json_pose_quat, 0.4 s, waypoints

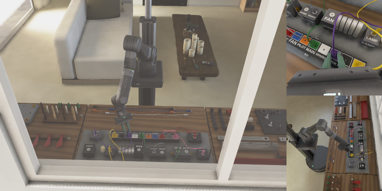R 685 -121 59, 50 28 -82, 50 -87 0, 19. Base. Camera 1991 12 1422, -78 -2 -63, -3 100 0
{"arm": {"position": [0.685, -0.121, 0.059], "rotation": [0.076, -0.921, -0.248, -0.291], "gripper": 0.019}, "base": [0.000, 0.000, 0.000]}

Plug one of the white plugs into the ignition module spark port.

{"arm": {"position": [0.637, -0.145, 0.193], "rotation": [0.042, -0.918, -0.380, -0.104]}}
